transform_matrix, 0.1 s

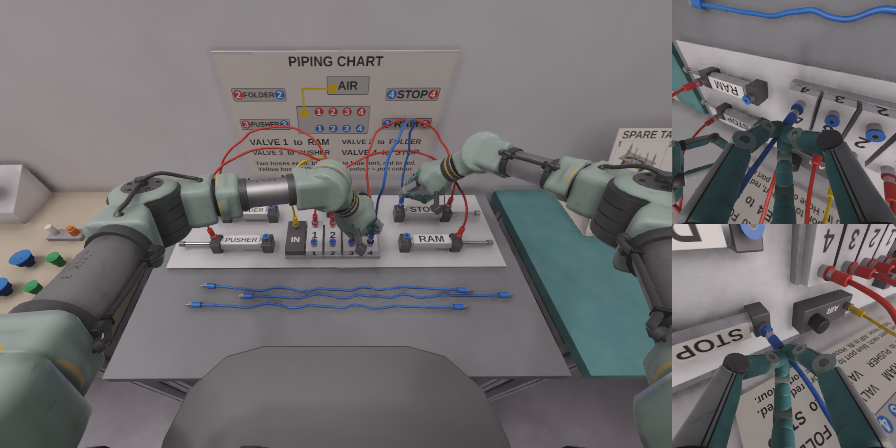R 677 -194 115, 33 48 -81, 46 67 59, 0, tips 0 -3 142, 7 1 147, -7 1 148. L 548 -87 114, 27 -43 -86, -52 69 -50, 0, tips 0 3 143, 7 -2 148, -7 -3 147. Base. Head 0 50. Camera 103 -1 671, 64 0 -77, 0 -100 0
right matrix: -0.824 0.458 0.335 0.677 0.567 0.667 0.483 -0.194 -0.002 0.588 -0.809 0.115; gripper: 0.000; thumb: 0.000 -0.003 0.142; index: 0.007 0.001 0.147; middle: -0.007 0.001 0.148
left matrix: -0.812 -0.519 0.265 0.548 -0.582 0.691 -0.429 -0.087 0.039 -0.503 -0.864 0.114; gripper: 0.000; thumb: 0.000 0.003 0.143; index: 0.007 -0.002 0.148; middle: -0.007 -0.003 0.147
base: 0.000 0.000 0.000
head: 0.000 0.874

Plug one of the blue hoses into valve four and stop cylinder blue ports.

right matrix: -0.824 0.517 0.232 0.676 0.567 0.750 0.340 -0.196 0.002 0.412 -0.911 0.110; gripper: 0.041; thumb: 0.000 0.016 0.128; index: -0.029 -0.016 0.112; middle: 0.030 -0.018 0.112
left matrix: -0.815 -0.554 0.170 0.546 -0.579 0.776 -0.251 -0.086 0.007 -0.303 -0.953 0.110; gripper: 0.041; thumb: 0.000 -0.017 0.128; index: -0.031 0.018 0.112; middle: 0.028 0.016 0.113
